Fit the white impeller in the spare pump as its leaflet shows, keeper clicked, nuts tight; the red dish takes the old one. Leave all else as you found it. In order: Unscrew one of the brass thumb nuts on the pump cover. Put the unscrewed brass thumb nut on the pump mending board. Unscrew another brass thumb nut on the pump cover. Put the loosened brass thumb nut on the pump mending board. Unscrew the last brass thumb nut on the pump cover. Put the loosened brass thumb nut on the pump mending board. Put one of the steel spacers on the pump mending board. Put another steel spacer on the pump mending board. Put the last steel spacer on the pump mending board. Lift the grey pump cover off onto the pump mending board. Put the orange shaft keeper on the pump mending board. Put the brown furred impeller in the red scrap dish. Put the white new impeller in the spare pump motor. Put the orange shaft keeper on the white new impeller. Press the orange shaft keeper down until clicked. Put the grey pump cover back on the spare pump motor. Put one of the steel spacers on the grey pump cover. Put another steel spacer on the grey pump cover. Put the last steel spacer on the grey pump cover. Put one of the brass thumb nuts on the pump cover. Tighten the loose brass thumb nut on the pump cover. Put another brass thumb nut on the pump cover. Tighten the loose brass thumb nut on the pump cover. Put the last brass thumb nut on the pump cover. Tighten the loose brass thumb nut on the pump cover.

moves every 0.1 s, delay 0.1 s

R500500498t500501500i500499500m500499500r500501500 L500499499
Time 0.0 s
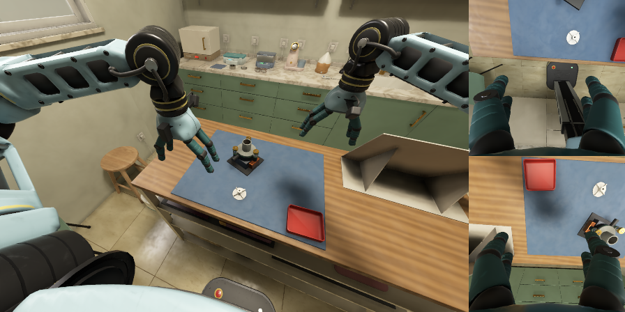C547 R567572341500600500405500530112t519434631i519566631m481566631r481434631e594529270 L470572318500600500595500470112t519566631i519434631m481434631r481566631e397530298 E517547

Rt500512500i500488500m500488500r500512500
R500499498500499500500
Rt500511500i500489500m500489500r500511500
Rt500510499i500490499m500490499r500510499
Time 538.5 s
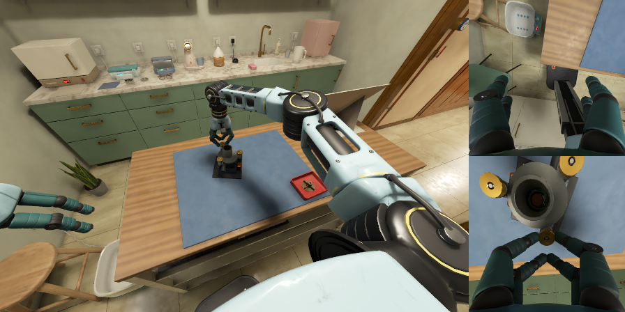C547 R486616383500600499400500495019t518483630i519517631m481506627r481494627e541550330 L417570272500600500588500547112t519566631i519434631m481434631r481566631e380529206 E472547

R510499497500551500500
R507499497500532500500
hold
hold
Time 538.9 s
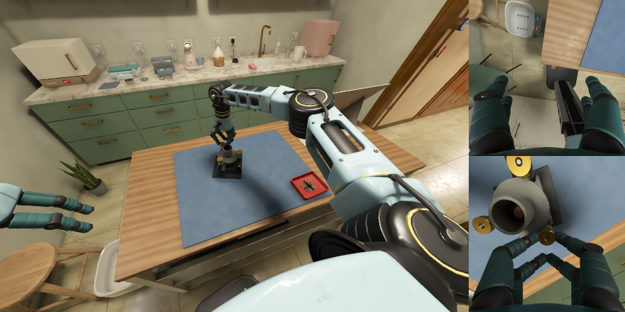C547 R488616383500600500408500540019t519483630i519518631m481506627r481494627e544549331 L417570272500600500588500547112t519566631i519434631m481434631r481566631e380529206 E472547

R501499499500501500500
hold
hold
R501499499500499500500t500509497i500484494m500495498r500505498
R501499499500495500500t500503499i500495498m500498499r500502499
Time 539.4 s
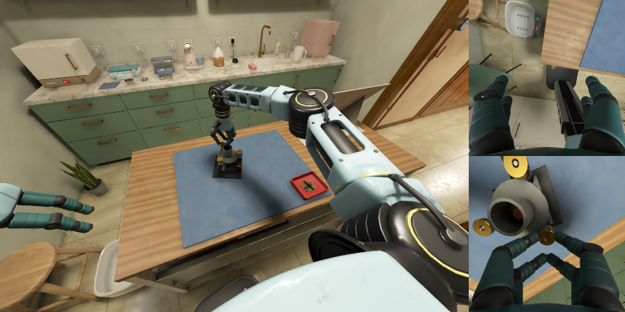C547 R488616383500600500409500540019t519483630i519518631m481506627r481494627e543549331 L417570272500600500588500547112t519566631i519434631m481434631r481566631e380529206 E472547

R498499499500479500500t500499500i500501500m500501500r500499500
R495499500500460500500t500497500i500503500m500503500r500497500
R492499499500445500500t500495500i500504500m500504500r500496500
R491499498500439500500
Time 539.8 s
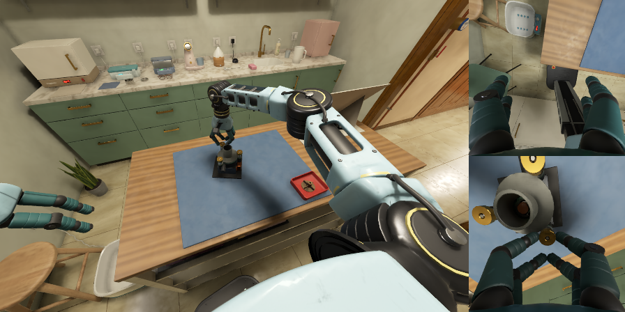C547 R487616383500600499400500505025t519480630i519521631m481509627r481491627e541550330 L417570272500600500588500547112t519566631i519434631m481434631r481566631e380529206 E472547

R491499496500438500500t500499500i500502500m500506501r500494501
R491499495500437500500t500500501m500509502r500491502
R492500494501437500500m500509503r500490503
R494500492501437500500m500508503r500492503
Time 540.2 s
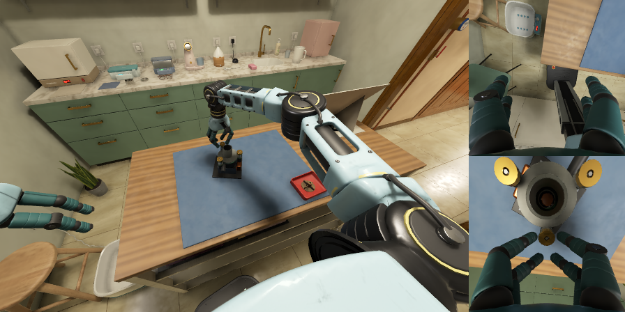C547 R484615382501600500422500438028t519478631i519523631m481516629r481484629e539551330 L417570272500600500588500547112t519566631i519434631m481434631r481566631e380529206 E472547

R495500491500437500500t500499500m500506502r500494502
R497499490500441500500
R498499492500458500500
R500499495500477500500
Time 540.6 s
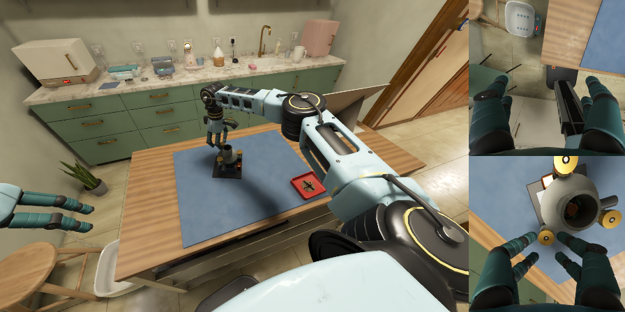C547 R482616380501600500477500403029t519477631i519523631m481522631r481478631e540551330 L417570272500600500588500547112t519566631i519434631m481434631r481566631e380529206 E472547

hold
hold
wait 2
Rt500505500i500495500m500496500r500504500
R501499499500502501500
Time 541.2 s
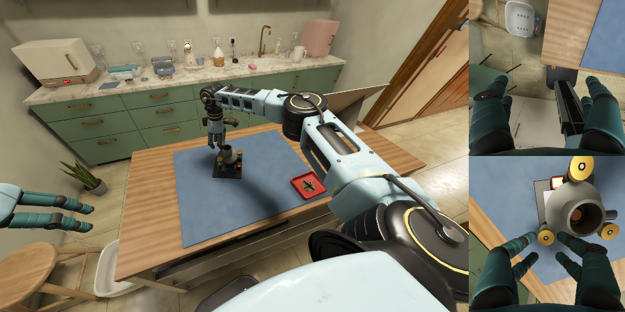C547 R482616379501600500485500401029t519477631i519523631m481522631r481478631e540551330 L417570272500600500588500547112t519566631i519434631m481434631r481566631e380529206 E472547

Rt500505500i500495500m500496500r500504500
R501499500500502500500t500501500i500495500m500496500r500504500
R501499499500502500500i500496500m500496501r500504501
R501500500500505500500t500506498i500493497m500495498r500505498
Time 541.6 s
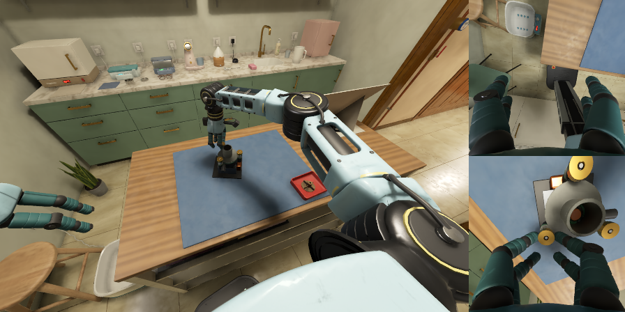C547 R482615380500600500483500401021t519481632i519518631m481517631r481483631e540551330 L417570272500600500588500547112t519566631i519434631m481434631r481566631e380529206 E472547

R502500502500522500500t500511496i500486494m500488495r500512495
R504500505500540500500t500515494i500481491m500484492r500517492
R505499506500554500500r500514494
R507499507500560500500t500514495i500481492m500491496
